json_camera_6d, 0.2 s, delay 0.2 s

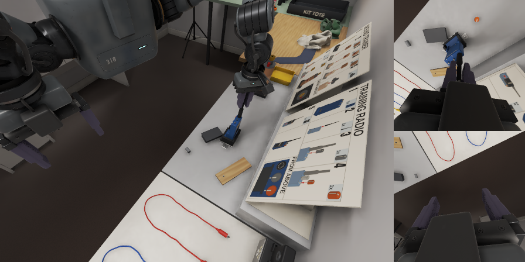R -244 23 344, 0 60 80, -71 56 -43, 94. L 173 -105 662, 0 61 79, 98 -14 11, 16. Base. Camera 673, 0 -60 -80
{"right": {"position": [-0.244, 0.023, 0.344], "rotation": [0.707, 0.564, -0.426, -0.707, 0.563, -0.428], "gripper": 0.094}, "left": {"position": [0.173, -0.105, 0.662], "rotation": [-0.179, -0.782, 0.598, 0.984, -0.139, 0.113], "gripper": 0.016}, "base": [0.000, 0.000, 0.000]}

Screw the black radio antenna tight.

{"right": {"position": [-0.244, 0.023, 0.344], "rotation": [0.707, 0.564, -0.426, -0.707, 0.563, -0.428], "gripper": 0.094}, "left": {"position": [0.173, -0.104, 0.662], "rotation": [-0.906, -0.335, 0.257, 0.422, -0.719, 0.551], "gripper": 0.016}, "base": [0.000, 0.000, 0.000]}
